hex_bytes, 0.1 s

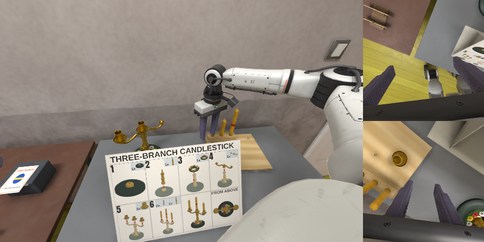R 112 437 486, 0 100 0, -85 0 -53, 46. L -380 212 124, 0 100 0, 79 0 61, 128. Base. Head -38 37. Camera 595, 0 60 80, 100 0 0

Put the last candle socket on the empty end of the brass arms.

89A7188C0801801669A3F800800800800800800000800800800800800
